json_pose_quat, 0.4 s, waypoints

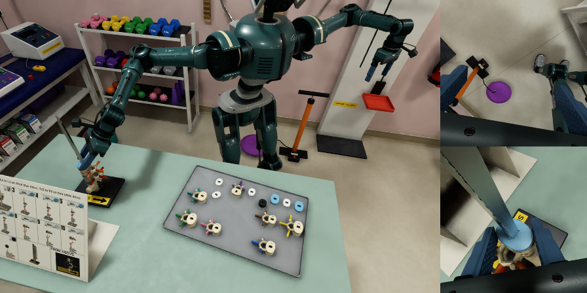R 82 -799 181, 3 -71 -71, -100 -4 0, 43. L 293 469 313, 1 0 -100, 0 -100 0, 110. Base. Camera 820 -665 840, -61 36 -70, 49 87 2
{"right": {"position": [0.082, -0.799, 0.181], "rotation": [0.266, 0.666, -0.641, 0.276], "gripper": 0.043}, "left": {"position": [0.293, 0.469, 0.313], "rotation": [0.001, 1.000, 0.002, 0.004], "gripper": 0.110}, "base": [0.000, 0.000, 0.000]}

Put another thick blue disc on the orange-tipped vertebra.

{"right": {"position": [0.082, -0.799, 0.172], "rotation": [0.267, 0.663, -0.644, 0.273], "gripper": 0.039}, "left": {"position": [0.294, 0.469, 0.313], "rotation": [0.000, 1.000, 0.000, 0.000]}}
